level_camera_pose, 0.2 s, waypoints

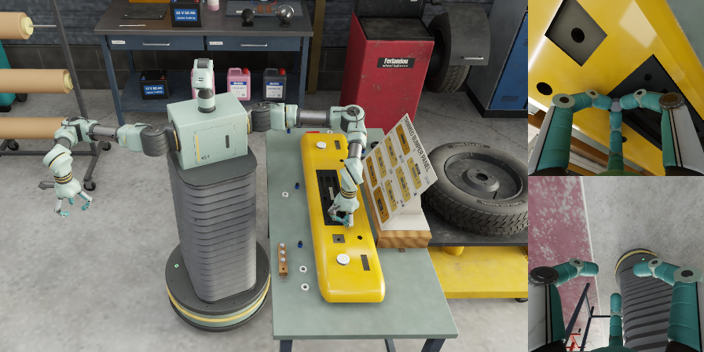R -701 1255 1260, 0 100 0, 49 0 87, 54, tips 0 -35 136, 30 17 136, -30 17 136. L 337 1317 1268, 0 100 -2, -97 1 24, 13, tips 0 15 131, 12 -8 131, -12 -7 131. Base. Camera 1382, 1 65 76, 100 -2 0
R325814565500600500549500587054t500500500i500500500m500500500 L584829567500600498403501524013t500500500i500500500m500500500 B500500500

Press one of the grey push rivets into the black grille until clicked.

Rt500499500 L584829567500600500403500524009t500481485i474516474m527515473
